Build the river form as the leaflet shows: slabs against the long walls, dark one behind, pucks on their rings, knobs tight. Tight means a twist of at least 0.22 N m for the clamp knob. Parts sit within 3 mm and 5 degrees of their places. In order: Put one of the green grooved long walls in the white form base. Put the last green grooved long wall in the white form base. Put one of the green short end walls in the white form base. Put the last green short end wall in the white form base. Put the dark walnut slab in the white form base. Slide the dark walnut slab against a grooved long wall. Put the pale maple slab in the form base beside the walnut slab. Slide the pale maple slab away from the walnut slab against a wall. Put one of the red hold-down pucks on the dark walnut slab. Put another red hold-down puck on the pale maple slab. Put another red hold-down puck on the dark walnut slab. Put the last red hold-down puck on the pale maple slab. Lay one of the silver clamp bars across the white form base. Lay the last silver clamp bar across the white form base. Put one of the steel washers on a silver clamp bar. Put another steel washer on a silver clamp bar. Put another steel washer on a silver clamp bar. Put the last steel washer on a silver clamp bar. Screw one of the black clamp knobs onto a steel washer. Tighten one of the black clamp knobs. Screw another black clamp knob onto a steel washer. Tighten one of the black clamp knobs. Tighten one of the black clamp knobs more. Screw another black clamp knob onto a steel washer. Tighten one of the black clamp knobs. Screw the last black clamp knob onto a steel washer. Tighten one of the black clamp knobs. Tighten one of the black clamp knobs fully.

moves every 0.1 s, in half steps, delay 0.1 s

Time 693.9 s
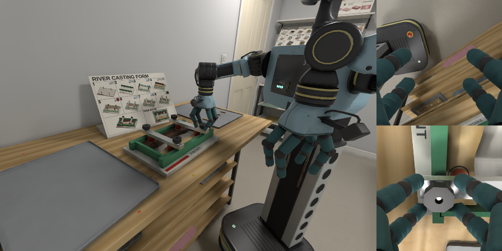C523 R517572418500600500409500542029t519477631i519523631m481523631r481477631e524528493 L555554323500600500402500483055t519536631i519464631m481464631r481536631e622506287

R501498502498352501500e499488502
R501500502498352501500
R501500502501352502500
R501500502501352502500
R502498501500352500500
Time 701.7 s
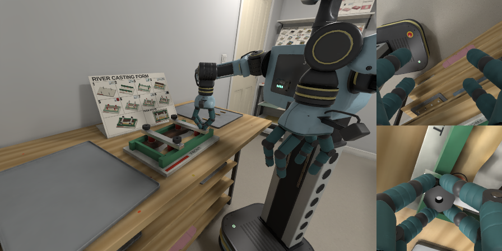C523 R517572418500600500405500532004t519488630i519508630m481512631r481492629e524528493 L555554323500600500402500483055t519536631i519464631m481464631r481536631e622506287

R501498502500510500500t500500501i500503501m500499500
hold
hold
Rm500499500
R502500499500514500500r500496501
R502500499500534500500
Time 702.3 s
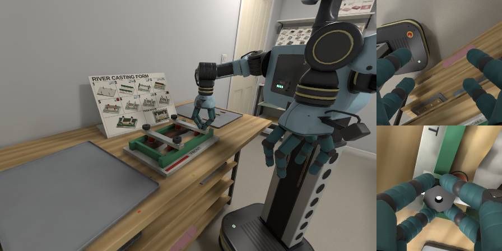C523 R517572418500600500406500535004t519488631i519508630m481512631r481492630e524528493 L555554323500600500402500483055t519536631i519464631m481464631r481536631e622506287

R502500499500540500500
R502500499500532500500
Rt500500499i500504501
Ri500503502m500497500r500497502
hold
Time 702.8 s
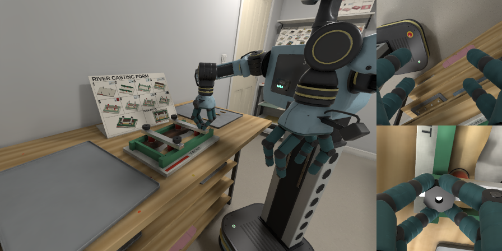C523 R517572418500600500413500550004t519487631i519507629m481513631r481493629e524528493 L555554323500600500402500483055t519536631i519464631m481464631r481536631e622506287

Rm500497499
R501498502500508500500i500503501
R501498502500514500500
R501498502500520500500e498494501
R502498499500520500500
hold
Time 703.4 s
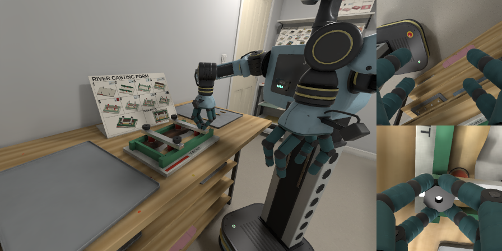C523 R517572418500600500415500552004t519487631i519507630m481512631r481493630e524528493 L555554323500600500402500483055t519536631i519464631m481464631r481536631e622506287

hold
R500498500499510502500
hold
hold
hold
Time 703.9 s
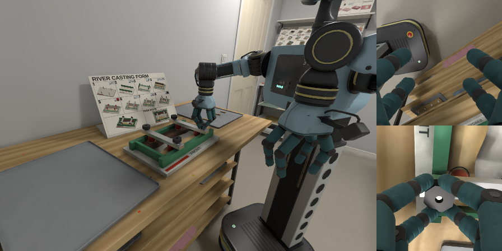C523 R517572418500600501416500554004t519487631i519507630m481512631r481494630e524528493 L555554323500600500402500483055t519536631i519464631m481464631r481536631e622506287

Ri500504501m500499499r500495501
Rt500496501i500509502m500503500r500491502
Rt500492501i500514502m500508500r500486502
Rt500491500i500516502m500510500r500484502
Ri500519502r500481502
R502496499i500522503m500504500r500478503
Ri500525504r500475504
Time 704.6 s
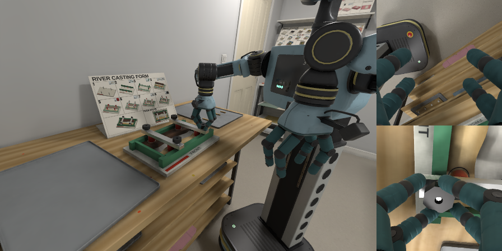C523 R517573418500600501416500554013t519478631i519507627m481522631r481493627e524528493 L555554323500600500402500483055t519536631i519464631m481464631r481536631e622506287

Ri500528504r500472504
Ri500531505r500469505
Ri500534505r500466505
Ri500538505r500463505
Ri500540504r500460504
R502492501i500508501r500488501
R502482501i500487500r500511500
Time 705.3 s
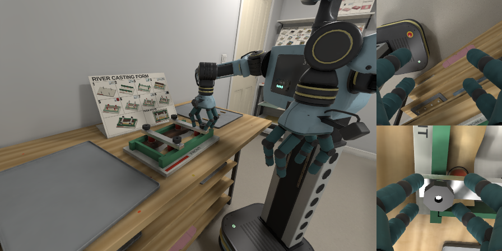C523 R517572418499600500418500557048t519477631i519541631m481522631r481459631e524528493 L555554323500600500402500483055t519536631i519464631m481464631r481536631e622506287

R501466502i500482500r500518500
R501452502i500487499
R499444513r500508499
R498444532
R494448560t500492500i500506500m500508500r500494500
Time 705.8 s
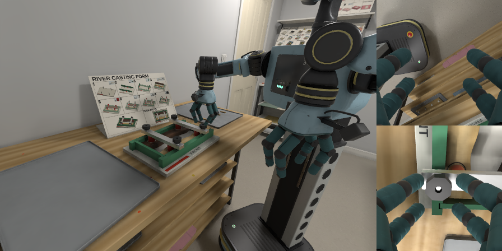C523 R517566418499600500418500558031t519477631i519524631m481522631r481475631e523526493 L555554323500600500402500483055t519536631i519464631m481464631r481536631e622506287

R489456590r500493500
R485460612m500507500
R482462623
R482462625
R482462623
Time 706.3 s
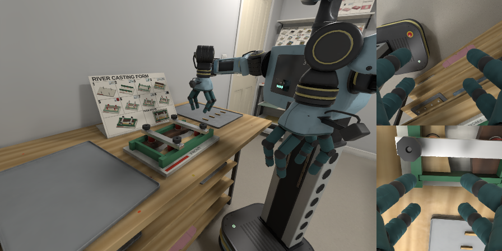C523 R514556437499600499418500558044t519469631i519530631m481530631r481470631e535517511 L555554323500600500402500483055t519536631i519464631m481464631r481536631e622506287

R484466610
R488474586
R493482558
hold
hold
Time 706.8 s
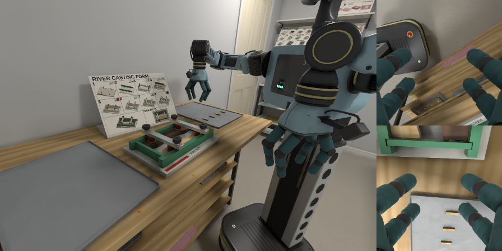C523 R511550455500600499418500558045t519469631i519530631m481530631r481470631e547510522 L555554323500600500402500483055t519536631i519464631m481464631r481536631e622506287

hold
R502500501
hold
hold
hold
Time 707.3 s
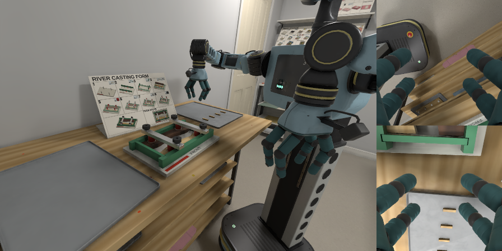C523 R511550456500600500418500558045t519469631i519530631m481530631r481470631e547510522 L555554323500600500402500483055t519536631i519464631m481464631r481536631e622506287

hold
hold
hold
hold
hold
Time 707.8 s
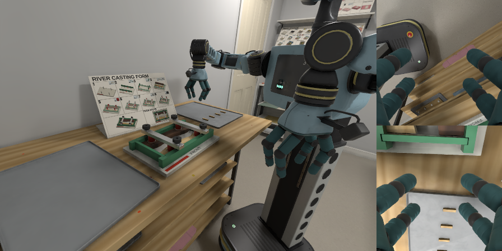C523 R511550456500600500418500558045t519469631i519530631m481530631r481470631e547510522 L555554323500600500402500483055t519536631i519464631m481464631r481536631e622506287

done
